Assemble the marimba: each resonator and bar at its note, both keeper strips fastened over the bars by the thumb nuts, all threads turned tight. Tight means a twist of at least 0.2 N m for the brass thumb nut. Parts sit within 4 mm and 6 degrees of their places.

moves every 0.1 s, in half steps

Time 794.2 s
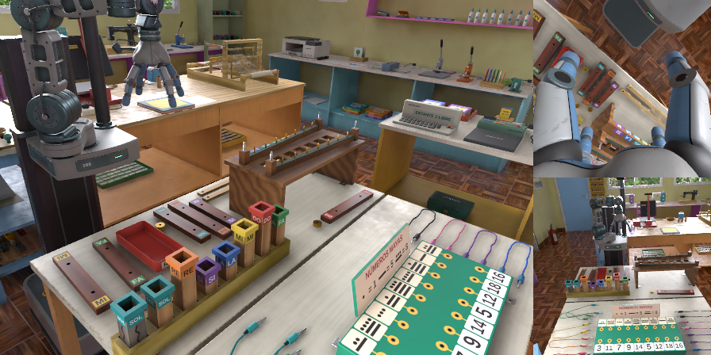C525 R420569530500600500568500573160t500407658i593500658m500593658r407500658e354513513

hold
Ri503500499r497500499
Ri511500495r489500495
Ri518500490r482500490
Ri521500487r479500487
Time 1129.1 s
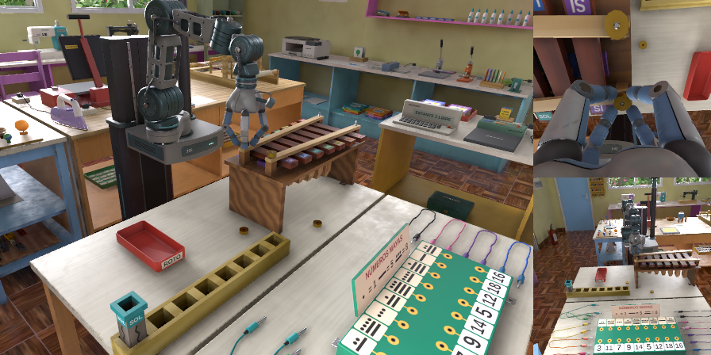C525 R490595511500600500401500487029t500476657i524500658m500524658r476500657e429515547

R500500500500386500500r499500500
R500500500500386500500i502500500m500502500r499500501
R500500500500386500500t500499500
R500500500502384501500
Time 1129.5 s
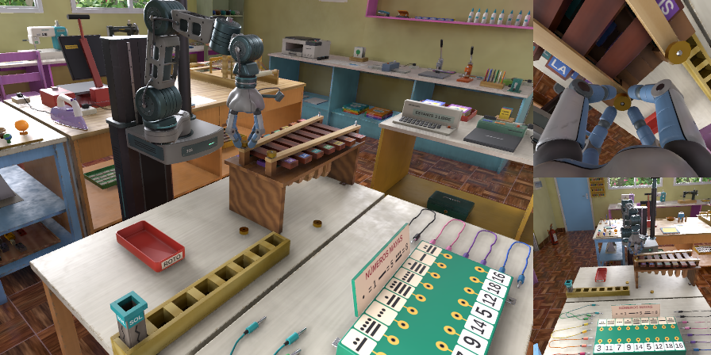C525 R490595511500600499443500418033t500474657i526500657m500527657r474500657e428515546

R500500500502384501500r499500500
R500500500500386500500t500499501e494506491
R500500500500386500500
R498500499500386500500
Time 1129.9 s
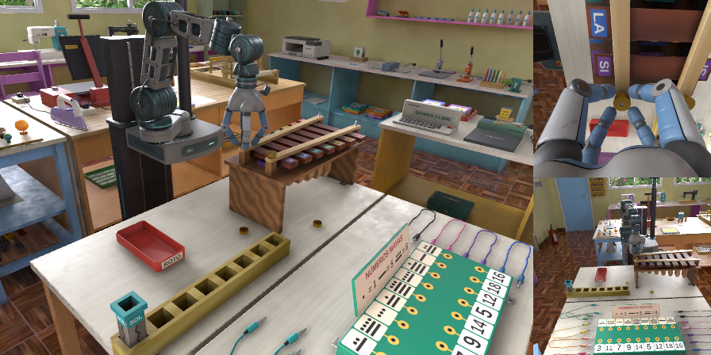C525 R490595511500600500522500403035t500473658i527500657m500527658r473500657e428516545

R500500500500386500500
R500500500500386500500
R498500499500384500500
R500500500500384500500
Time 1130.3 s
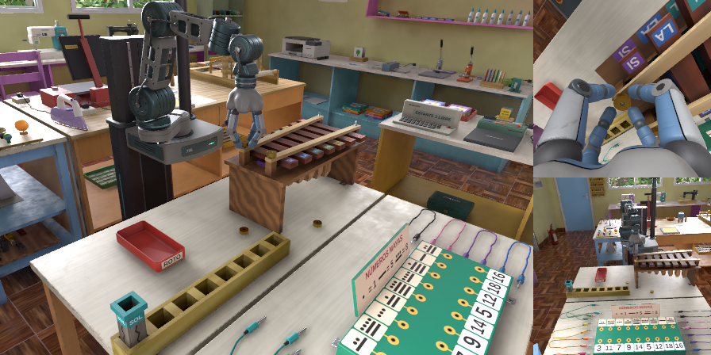C525 R490595511500600500587500451035t500473658i527500657m500527658r473500657e427516545

R502500501500386500500
R500500500500386500500
R500500500500386500500
R500500500500386500500
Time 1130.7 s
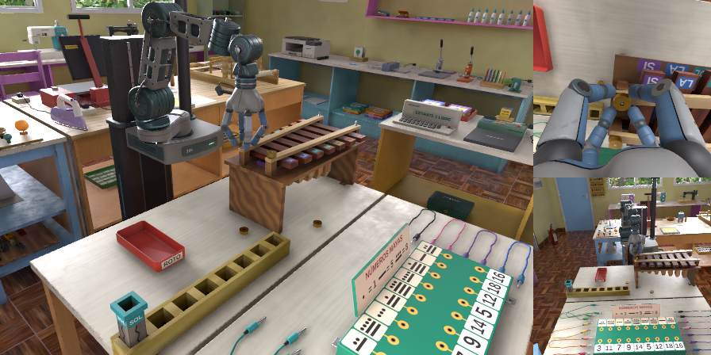C525 R490595511500600500595500532035t500473658i527500657m500527658r473500657e427516544

R500500500500386500500
R500500500500384500500
R500500500498384499500
R500500500498386499500
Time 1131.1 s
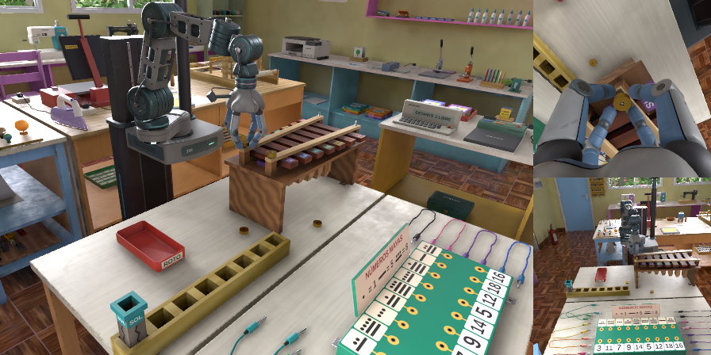C525 R490595511500600500540500592035t500473658i527500657m500527658r473500657e427517544

R500500500500386500500e495508497
R502500501499386502500
R500498500498386499500
R502498501500384500500
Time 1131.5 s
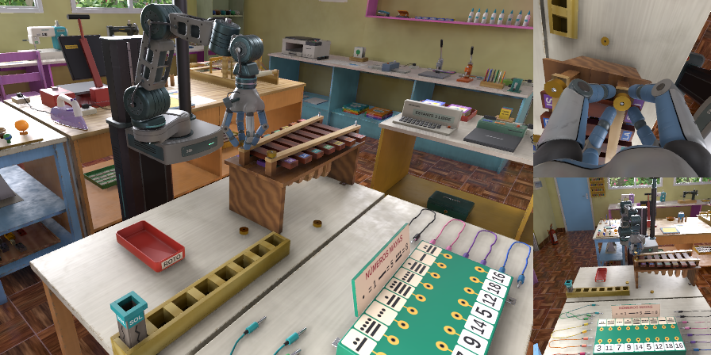C525 R490595511500600500459500591035t500473658i527500657m500527658r473500657e427518544

R500500500500410500500
R500500500500454500500
hold
hold
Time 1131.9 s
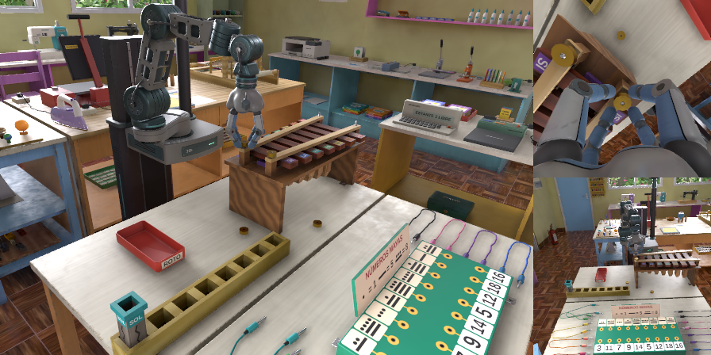C525 R490595511500600500426500567035t500473658i527500657m500527658r473500657e427518544

hold
R498500499500506500500t500506500i495500500m500495500r505500500
R500500500500518500500
R500500500500554500500t500506500i495500500m500495500r505500500
